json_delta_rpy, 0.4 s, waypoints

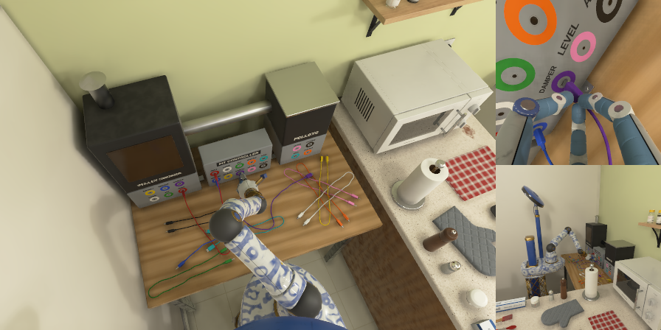R 627 11 57, 77 0 -64, -64 0 -77, 5, tips 0 -16 147, 7 4 146, -6 4 146. Base. Camera 9 180 1335, 47 -15 -87, -32 -95 -1

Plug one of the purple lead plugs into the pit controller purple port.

{"arm": {"position": {"x": 5.3, "y": 0.8, "z": 0.9}, "rotation": {"roll": 0.0, "pitch": -0.1, "yaw": 0.0}, "grip": 0.00, "index": {"index_x": -9.1, "index_y": -1.7, "index_z": -4.2}, "middle": {"middle_x": 9.5, "middle_y": -1.9, "middle_z": -4.9}}, "base": {"forward": 0.1, "left": 0.0, "turn_left": 0.0}}
